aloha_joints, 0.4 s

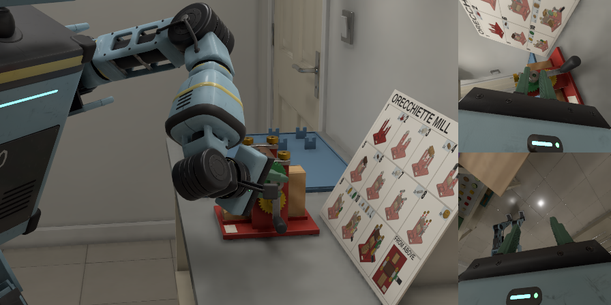R joints 137 76 -84 115 -73 113 43, 384 -397 254, 0 -1 -100, 1 -100 1, 61. L joints 134 1 -134 87 -99 112 45, 548 207 129, 24 91 -33, -33 -24 -91, 20. Torso joints 421. Base. Camera 1007 -898 543, -43 86 -28, 89 45 -1
[2.346, 0.013, -2.346, 1.520, -1.733, 1.948, 0.789, 0.18, 2.392, 1.322, -1.461, 2.014, -1.267, 1.966, 0.744, 0.55, 0.421, 0.000, 0.000, 0.000]

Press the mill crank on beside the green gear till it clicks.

[2.371, 0.028, -2.361, 1.563, -1.720, 1.931, 0.815, 0.00, 2.394, 1.321, -1.459, 2.012, -1.265, 1.968, 0.744, 0.55, 0.420, 0.000, 0.000, 0.000]
